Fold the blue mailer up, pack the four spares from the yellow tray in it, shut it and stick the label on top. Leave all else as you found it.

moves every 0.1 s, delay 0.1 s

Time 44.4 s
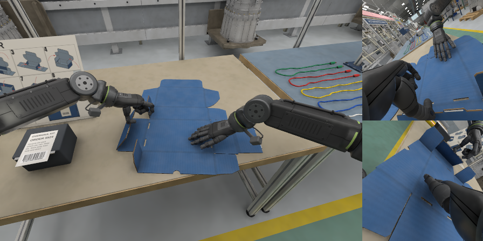C545 R533623338504600502401503515026t546587562i523621581m504632582r485622582l466604570e609569288 L470601352527596496410524463028t513489591i513433591m505464562r492466555l482467550e395561287 E500545

Ri499497501 L493476468503521530500
Ri499496502 L493483468503521531500
Ri499497502 L495489477502516523500
Rr500496504 L497494487t499500500
Ri500498503
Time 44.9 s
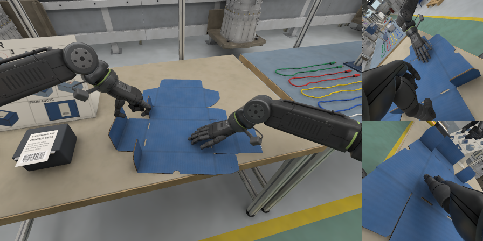C545 R533623338504600502401504515026t546587562i522619579m504632581r485622581l466604570e609569288 L467591341492600498401492487028t513489591i513433591m505464562r492466555l482467550e396549288 E500545

Rr500496505 L499500499500502503500
Ri500498504r500496505
Rm500470524
hold
Ri500497504 Lt501500500i500499500
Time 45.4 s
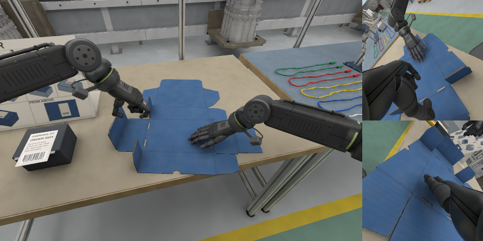C545 R533623338504600502401504515026t546587562i522620580m504632581r485622581l466604570e609569288 L466590339486599499401486491028t513489591i513433591m505464562r492466555l482467550e397547289 E500545

Lt513494503i500494502m500500505r500500501
Ri500497504 Lt533478501i502477506m498491526r500500514l501502504
Lt543460492i503458497m497455542r497478541l498494524
Ri500497505r500495505 Lt533448478i506458488m498418524r494434539l489464537
Lt507446471i507473486m500418495r494418513l482435520
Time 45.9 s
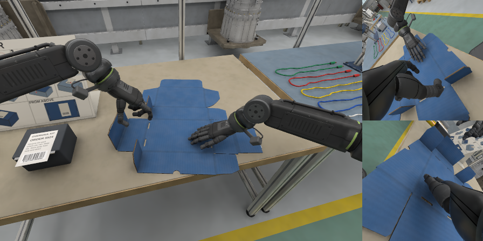C545 R533623338504600502401504515026t546587562i522621580m504632582r485622581l466604570e609569288 L466590339486599499401486491030t553462590i515399594m502440601r490459586l484466566e397547289 E500545

Lt493461475i507488491r497437489l485441500
Lt486478486i504495496l493465486
Lt490491496i502498498r500492493l500487490
L500504501t494497501r500495494l501494495
Rr500495506 L500524500t497499502m500499499l502496497e499506500
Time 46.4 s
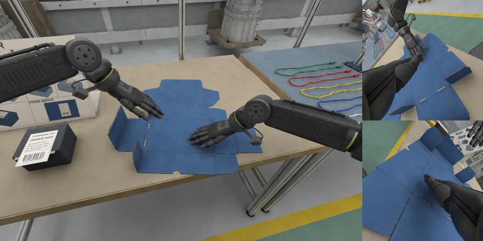C545 R533623338504600502401504515026t546587562i522621581m504632582r485622581l466604570e609569288 L466590339486599499401486491025t549413562i522379582m503372586r486382586l465399574e397547289 E500545

Ri501497504 L500547500t498499500r500497497e499516501
L500563500e499521501
L499567500t499500500l500499499
Ri501497503 L499560500t501501500
Ri501496503 L499550500t500500501
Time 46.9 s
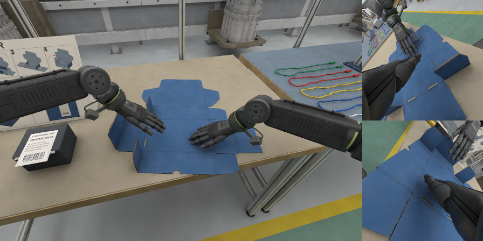C545 R533622338504600502401503515026t546587562i522621581m504632582r485622582l466604570e609569288 L466608339486599499401486491025t546413562i523379581m503371585r485378582l467396571e397553289 E500545

Ri501497502 L498538501
R502515498i501496503 L497529501
R501509498i501497502m501470523 L497523501
R499501498i501497502 L499521500
R497492498i501498501r500495505 L500521500
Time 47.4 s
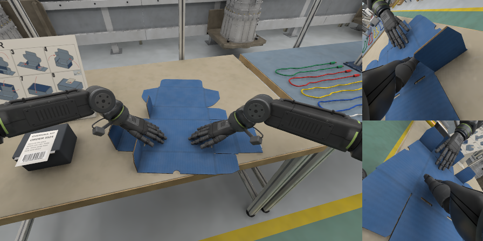C545 R533622338504600501401504515025t546587562i522620583m503631583r485621583l466604570e609569288 L466620339487599499401487491027t547413563i523379581m504368581r485378581l466396571e397559290 E500545

R495484499i502499499r501495504 L502522500m500503504
R495476499i502501496m502473519 L503520500m500506508r499502503
R497469500i500503496m503475516r500504496 Lr499503504
R499459500r500506495e494477508 Li499505507m499511515r499505507
R499453501i499502498m501501500r500505495 Li499506508m499513517r499508509
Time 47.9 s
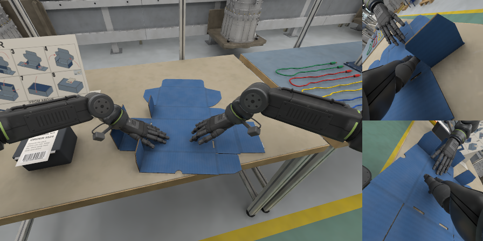C545 R531614337512599499402512515011t546587562i523619583m504603605r485618585l466604570e607565290 L466624340493600501401493491032t547413563i523374575m504363574r486373575l466396571e397562288 E500545

R499462500m499520488 Li499507509m499514517r499508509
R500477500i500501499m499523485 Li499506508m499512515r499508509
Rr500499500 Li499506508m499513515r498506507
Rm500508492r500502497 Li499507509r498506507
Rm500506493 Li498508510m499514516r498507508
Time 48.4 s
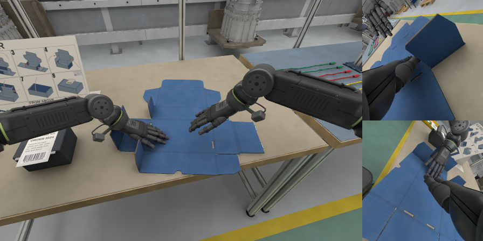C545 R531603337514599499402514515022t546587562i523621581m504623591r486618586l466604570e606559292 L467624340494600502401495491030t547413563i523376576m504365576r485375577l466396571e396563288 E500545

L499513498i498509510m499515518
Lm499516518r498508509
Li499509510m499517519
R500502502 Li499510511m499518519r499508509
Li499511511m499519520r499508510
R500502503 Li499512512m499520520r499509510
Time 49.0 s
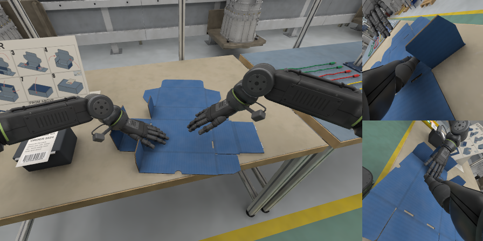C545 R531603337514599498402514515024t546587562i523621581m504628585r486619585l466604570e606559292 L467624340495600502401495491029t547413563i522377578m503365578r485376578l466396571e396563288 E500545

Lm499521521r500511512
Lr500510510
Li499511511m500521521r500510510
Li499511511m500522521r500510510
Li499512511m500524522r500511511
Rt501500500i499499501l500501499 Lm500525523
Rt514488507i497494507m499491508r500499500l500499500 Li499512511m500526523
Rt519465522i493483515m499447520r501469515l501487511 Li499512511m500527523
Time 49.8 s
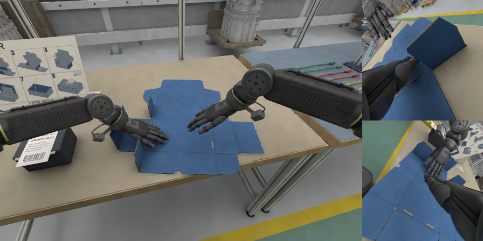C545 R531603338514599498402514515024t547587562i523620581m504628585r486619585l466604570e605559292 L467623340495600502401496491027t547413563i522380581m503368581r485378582l466396571e396563288 E500545

Rt505440535i492476518m500416498r504430506l507454516 Li499512511m500529523
Rt471425535i493475515m502424467r505422475l514434494 Lr500510509
Rt451435521i497484509m504461460r504449454l513445470 Li499512511m500528523
Rt457460506i499492504l513476465 Li499512511m500529523r500509508
Rt477480498m500499493l505497482
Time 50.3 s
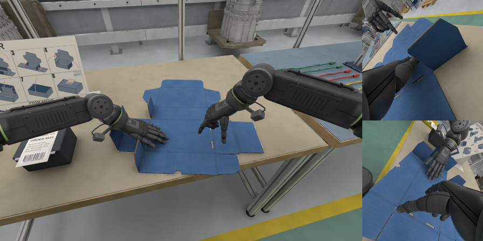C545 R531603338513599498402514515042t537509605i513592602m505538570r491536571l477536570e605559292 L467623340496600502400496491026t547413563i522381582m503369583r485380583l466396571e395563288 E500545

Rt491492498m500500497l500500495 Li499511510
R502501498500501501500t497504500i500495502l501500498 Lm500529523r500508507
R511501492501504506500t499510497i500491500 Li500510510m500530523
R521502485502508510500t500512494i500489496
R528502480503510513500i499489490 Li499510510r500507507
